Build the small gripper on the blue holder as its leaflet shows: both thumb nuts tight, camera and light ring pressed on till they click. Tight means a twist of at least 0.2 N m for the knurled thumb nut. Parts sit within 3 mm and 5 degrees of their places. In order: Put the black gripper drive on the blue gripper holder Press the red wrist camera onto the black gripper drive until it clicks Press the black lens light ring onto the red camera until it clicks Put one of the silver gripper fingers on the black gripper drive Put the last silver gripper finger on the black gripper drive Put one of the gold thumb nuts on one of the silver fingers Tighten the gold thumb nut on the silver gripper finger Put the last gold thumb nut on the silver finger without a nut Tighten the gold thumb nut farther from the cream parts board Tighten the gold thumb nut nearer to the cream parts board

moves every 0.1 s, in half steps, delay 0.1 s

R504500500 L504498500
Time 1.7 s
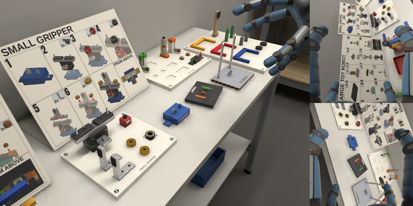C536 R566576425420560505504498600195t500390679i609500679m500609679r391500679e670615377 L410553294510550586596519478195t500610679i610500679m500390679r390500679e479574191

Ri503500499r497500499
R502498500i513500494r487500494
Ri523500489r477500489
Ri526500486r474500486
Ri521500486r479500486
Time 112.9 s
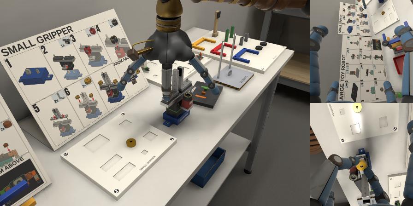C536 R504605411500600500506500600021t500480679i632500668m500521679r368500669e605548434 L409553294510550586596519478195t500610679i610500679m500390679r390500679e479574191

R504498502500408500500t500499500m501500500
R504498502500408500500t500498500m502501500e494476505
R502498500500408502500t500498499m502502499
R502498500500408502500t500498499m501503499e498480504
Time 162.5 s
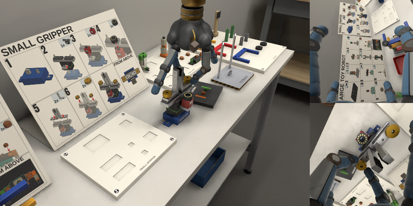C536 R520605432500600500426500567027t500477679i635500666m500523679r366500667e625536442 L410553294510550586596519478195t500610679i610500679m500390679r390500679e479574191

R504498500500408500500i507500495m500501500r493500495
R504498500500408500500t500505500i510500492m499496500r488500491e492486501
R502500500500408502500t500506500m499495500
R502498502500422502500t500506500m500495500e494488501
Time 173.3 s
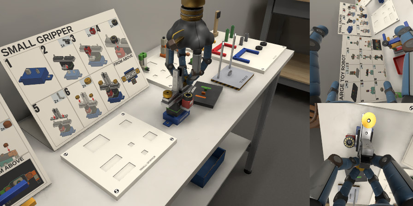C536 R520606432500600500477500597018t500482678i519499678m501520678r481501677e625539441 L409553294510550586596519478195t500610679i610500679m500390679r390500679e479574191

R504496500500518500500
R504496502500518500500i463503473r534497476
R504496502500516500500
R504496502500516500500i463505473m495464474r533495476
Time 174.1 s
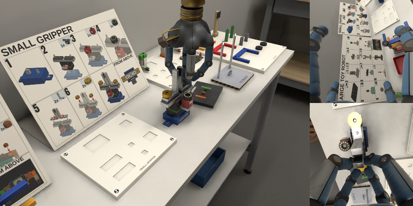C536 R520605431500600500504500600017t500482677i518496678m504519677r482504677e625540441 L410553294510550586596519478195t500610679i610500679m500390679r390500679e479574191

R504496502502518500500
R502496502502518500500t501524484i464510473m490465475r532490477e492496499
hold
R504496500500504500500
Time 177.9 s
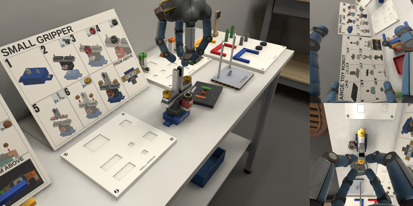C536 R513585423500600500486500599037t500471679i528500679m500528679r471500679e616528441 L410553293510550586596519478195t500610679i610500679m500390679r390500679e479574191

R460546448500486500500e448518482
R479564470500492500500e470534485
R497574490e493542491
R504560500e501536494
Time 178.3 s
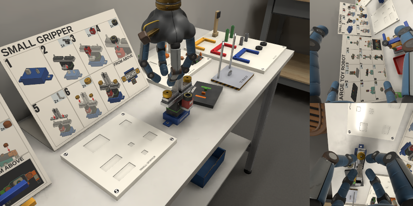C536 R503595412501600500475500597037t500471679i528500679m500528679r471500679e605532437 L409553294510550586596519478195t500610679i610500679m500390679r390500679e479574191

R504538502498500502500e502524496
R504518502
R504504500
hold
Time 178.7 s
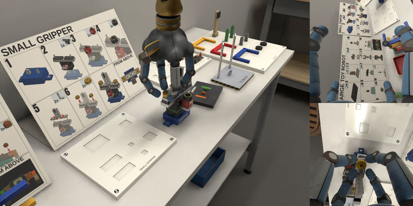C536 R504605412500600500475500597037t500471679i528500679m500528679r471500679e605538437 L410553294510550586596519478195t500610679i610500679m500390679r390500679e479574191

hold
hold
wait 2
R502496500
hold
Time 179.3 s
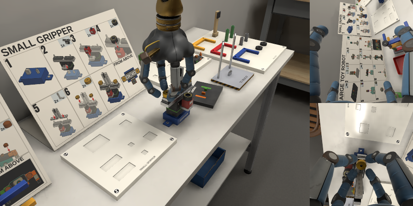C536 R504604412500600500475500597037t500471679i528500679m500528679r471500679e606538437 L410553294510550586596519478195t500610679i610500679m500390679r390500679e479574191

hold
hold
R504502500500488500500t500506500i495500500m500495500r505500500
R504504500502478500500
R504502502502484502500t500506500i495500500m500495500r505500500
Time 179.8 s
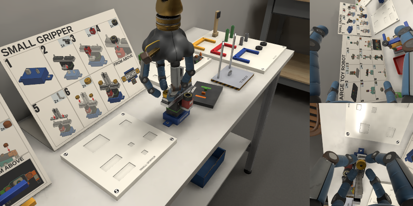C536 R504604412500600500471500596035t500473679i527500679m500527679r472500679e605538437 L410553294510550586596519478195t500610679i610500679m500390679r390500679e479574191

Rt500506500i495500500m500495500r506500500
R502498500t500506500i495500500m500495500r505500500
R502498500t500500499i494500500m500495500r506500500
Ri494500500m500494500r503500500
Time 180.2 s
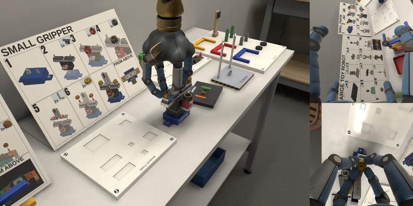C536 R504605412500600501465499594022t500480680i521500679m500521679r479500679e606538437 L410553294510550586596519478195t500610679i610500679m500390679r390500679e479574191

Rt500509496i491500495m500492495r509500495
R504500500500508500500t500520490i477501485m500478486r523500485
R504500500498514500500t500529484i465501474m500466475r536500474
R502498502500516500500t500529481i462500471m500463472r538499471
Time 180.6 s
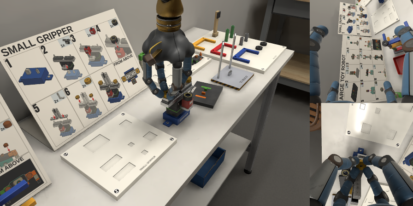C536 R504605412500600500467499594018t500481679i519500679m500519679r481500679e606538437 L409553294510550586596519478195t500610679i610500679m500390679r390500679e479574191

R502498502500518500500t500528482i463500472m499463472r537498472
R502498502500518500500r536498473e494498499
R502496500500518500500t500527482
R502496500500518500500
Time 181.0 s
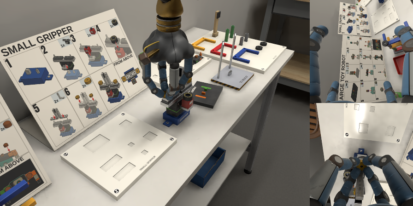C536 R504605412500600500480500598017t500482679i519499679m502518678r482502678e606539436 L410553294510550586596519478195t500610679i610500679m500390679r390500679e479574191

R502496502500518500500
R502496500502518500500i463502472m496463473r536496474
R502496500502518500500
R502498500500516502500
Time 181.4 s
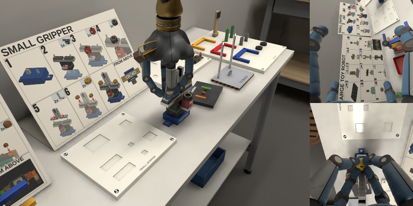C536 R504605412500600500493500600017t500482679i519498679m502518678r482502678e605539436 L410553294510550586596519478195t500610679i610500679m500390679r390500679e479574191

R502498500500516502500
R504496502500518500500
R502496500500518500500i463503472r536495474e494496499
R502498500500518500500
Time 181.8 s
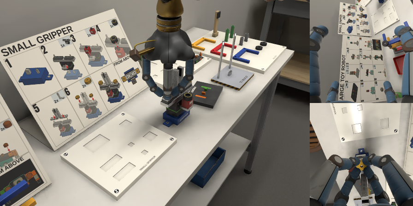C536 R504605412500600500506500600017t500482679i519499679m502518678r482502678e606541436 L410553294510550586596519478195t500610679i610500679m500390679r390500679e479574191

R502496500502518500500
hold
R504498500500504500500i463504472m495463473r536494474
hold
